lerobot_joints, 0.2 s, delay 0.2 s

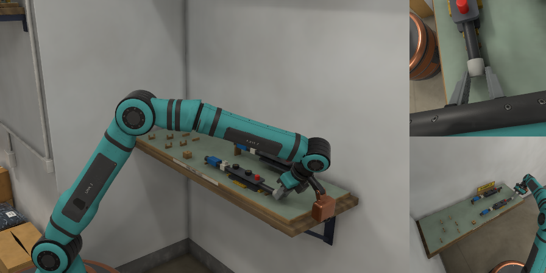R joints 65 27 79 25 97 45, 469 -660 43, 22 52 -83, 93 -38 0, 28. Camera -776 -1100 710, 81 48 -33, 51 -86 0
{"j1.pos": 65.1, "j2.pos": 27.2, "j3.pos": 79.5, "j4.pos": 24.7, "j5.pos": 96.9, "j6.pos": 44.9, "grip.pos": 25}

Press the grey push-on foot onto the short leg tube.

{"j1.pos": 65.2, "j2.pos": 27.9, "j3.pos": 78.6, "j4.pos": 24.5, "j5.pos": 97.7, "j6.pos": 44.2, "grip.pos": 0}
